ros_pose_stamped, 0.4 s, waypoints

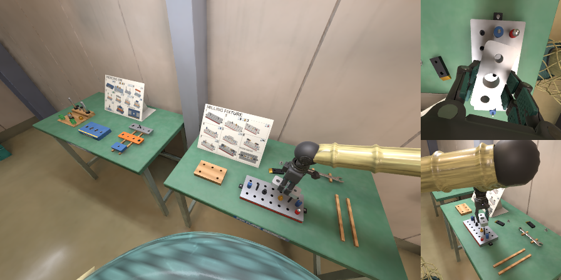R 574 -234 982, 0 0 -100, -91 41 0, 50. Base. Camera 130 20 1642, 69 17 -70, 24 -97 0
pose: {position: {x: 0.5735, y: -0.2338, z: 0.9825}, orientation: {x: -0.543, y: 0.840, z: -0.001, w: 0.000}}
gripper: {position: 0.0496}
base: {forward: 0.0000, left: 0.0000, turn_left: 0.000}

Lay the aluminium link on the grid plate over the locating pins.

pose: {position: {x: 0.5680, y: -0.2026, z: 0.9598}, orientation: {x: -0.639, y: 0.770, z: 0.001, w: -0.003}}
gripper: {position: 0.0399}
base: {forward: 0.0004, left: 0.0000, turn_left: 0.000}
